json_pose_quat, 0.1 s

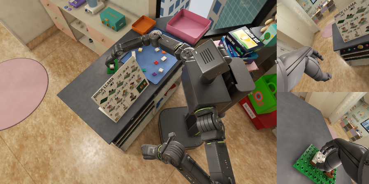R 620 -451 49, 0 0 -100, 100 0 0, 31, tips 12 17 104, 19 61 105, 5 61 105, -9 36 47, -18 35 43. L 381 300 329, 0 0 -100, -97 26 0, 30, tips 13 -10 104, 12 -69 105, 5 -37 63, -8 -34 55, -17 -32 50. Base. Camera 397 388 1157, 1 -45 -89, -99 9 -6
{"right": {"position": [0.620, -0.451, 0.049], "rotation": [0.001, -0.707, -0.707, 0.001], "gripper": 0.031, "thumb": [0.012, 0.017, 0.104], "index": [0.019, 0.061, 0.105], "middle": [0.005, 0.061, 0.105], "ring": [-0.009, 0.036, 0.047], "little": [-0.018, 0.035, 0.043]}, "left": {"position": [0.381, 0.300, 0.329], "rotation": [0.003, 0.610, -0.793, 0.000], "gripper": 0.030, "thumb": [0.013, -0.010, 0.104], "index": [0.012, -0.069, 0.105], "middle": [0.005, -0.037, 0.063], "ring": [-0.008, -0.034, 0.055], "little": [-0.017, -0.032, 0.050]}, "base": [0.000, 0.000, 0.000]}

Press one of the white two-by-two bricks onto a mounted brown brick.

{"right": {"position": [0.577, -0.465, 0.073], "rotation": [0.001, -0.698, -0.716, 0.002], "gripper": 0.048, "thumb": [0.012, 0.006, 0.104], "index": [0.019, 0.072, 0.105], "middle": [0.005, 0.072, 0.105], "ring": [-0.009, 0.036, 0.050], "little": [-0.018, 0.035, 0.045]}, "left": {"thumb": [0.012, -0.010, 0.105], "ring": [-0.008, -0.034, 0.054]}}
